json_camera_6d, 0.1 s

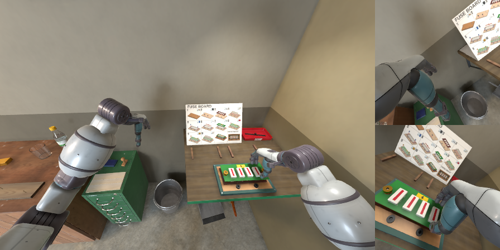R 377 230 666, -1 81 59, -4 -59 81, 64, tips 21 16 153, 34 100 155, 9 100 154. L -251 54 708, 0 79 61, -8 61 -79, 119, tips 21 13 152, 30 -130 154, 6 -130 154. Base. Camera 683, 0 -80 -61
{"right": {"position": [0.377, 0.230, 0.666], "rotation": [-0.999, 0.012, -0.038, -0.037, -0.589, 0.807], "gripper": 0.064, "thumb": [0.021, 0.016, 0.153], "index": [0.034, 0.100, 0.155], "middle": [0.009, 0.100, 0.154]}, "left": {"position": [-0.251, 0.054, 0.708], "rotation": [0.997, 0.047, -0.062, -0.078, 0.605, -0.792], "gripper": 0.119, "thumb": [0.021, 0.013, 0.152], "index": [0.030, -0.130, 0.154], "middle": [0.006, -0.130, 0.154]}, "base": [0.000, 0.000, 0.000]}

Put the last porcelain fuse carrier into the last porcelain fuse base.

{"right": {"position": [0.385, 0.196, 0.636], "rotation": [-0.999, 0.019, -0.044, -0.046, -0.630, 0.775], "gripper": 0.063, "thumb": [0.021, 0.016, 0.153], "index": [0.033, 0.100, 0.155], "middle": [0.009, 0.100, 0.154]}, "left": {"position": [-0.251, 0.055, 0.708], "rotation": [0.997, 0.047, -0.062, -0.078, 0.605, -0.792], "gripper": 0.119, "thumb": [0.021, 0.013, 0.152], "index": [0.030, -0.130, 0.154], "middle": [0.006, -0.130, 0.154]}, "base": [0.000, 0.000, 0.000]}
